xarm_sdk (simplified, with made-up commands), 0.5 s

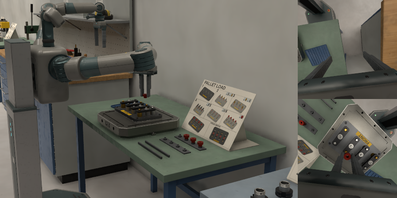R 509 -271 188, 0 0 -100, -54 84 0, 29. L 540 468 394, 0 0 -100, 0 100 0, 128. Base. Camera -513 -2217 703, 46 86 -24, 88 -47 0
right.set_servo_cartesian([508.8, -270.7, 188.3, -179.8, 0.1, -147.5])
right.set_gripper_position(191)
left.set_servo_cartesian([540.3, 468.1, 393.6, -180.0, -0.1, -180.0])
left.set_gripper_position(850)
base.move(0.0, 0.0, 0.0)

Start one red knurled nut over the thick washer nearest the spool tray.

right.set_servo_cartesian([476.6, -151.8, 180.4, -180.3, 0.1, -123.5])
right.set_gripper_position(0)
left.set_servo_cartesian([540.4, 468.6, 393.4, -179.9, -0.1, -180.0])
